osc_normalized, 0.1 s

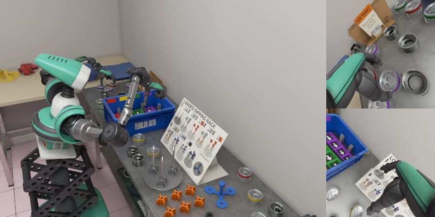R 500 -252 304, 1 -2 -100, 96 27 0, 96, tips 15 -12 123, 24 105 124, 6 106 125, -10 40 66, -21 39 59. L 466 541 78, 1 1 -100, -99 17 -1, 74, tips 15 -3 124, 24 -91 126, 6 -92 125, -10 -40 66, -21 -39 60. Base. Camera -84 -1572 1059, 38 79 -49, 90 -43 1

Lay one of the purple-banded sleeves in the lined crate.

[0.000, 0.000, 0.000, 0.000, 0.000, 0.000, -1.00, 0.000, 0.000, 0.000, 0.000, 0.000, 0.000, 0.000, 0.000, 0.000, 0.000, 0.000, 0.000, 0.000, 0.000, 0.000, 0.000, 0.000, 0.000, 0.002, 0.004, 0.000, -0.54, 0.000, 0.000, 0.000, 0.000, 0.000, 0.000, 0.000, 0.000, 0.000, 0.000, 0.000, 0.000, 0.000, 0.000, 0.000, 0.000, 0.000, 0.000]
